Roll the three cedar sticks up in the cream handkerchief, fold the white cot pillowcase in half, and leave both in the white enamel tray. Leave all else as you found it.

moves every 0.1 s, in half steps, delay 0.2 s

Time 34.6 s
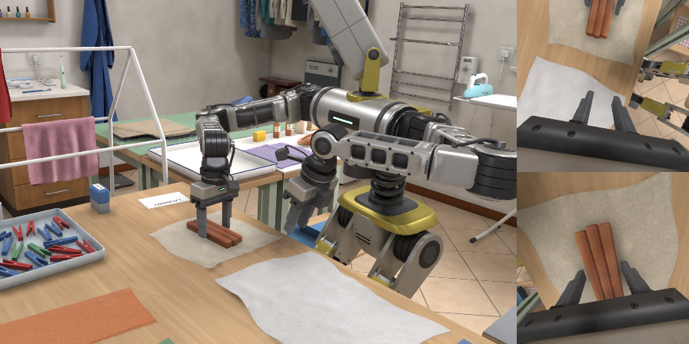C519 R477630518500600500432500427064e468579589 L523612489476595522569500573034e600561443

hold
R500470503 L498500501
R501444509499500498492 L494502509
R506454530493500493500 L481508538e455492502
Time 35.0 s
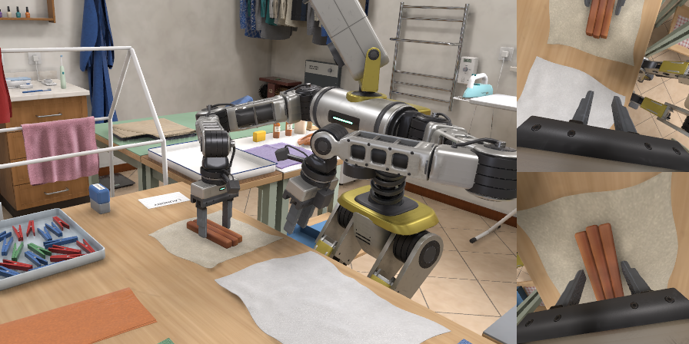C519 R477627518500600500432500427064e468578589 L523612489476595522569500573034e599561443

R509478555488500486485 L464516570e423486506
R510494566486500483500 L454520584
R513496567483500483492 L455520586
R513496567483500483500 L455520586
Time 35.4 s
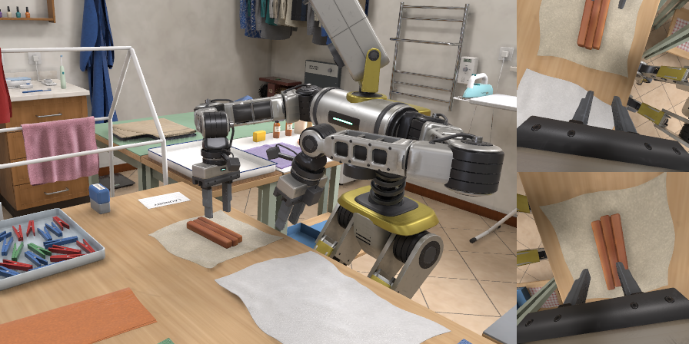C519 R479621528509599492432500427047e465579602 L516615502476595522569500573034e585559444

R512498565486500483495 L457520584
R510500552490500485500 L465516569
R508498539492500489500 L474512550
R506498525494500492500 L483508532
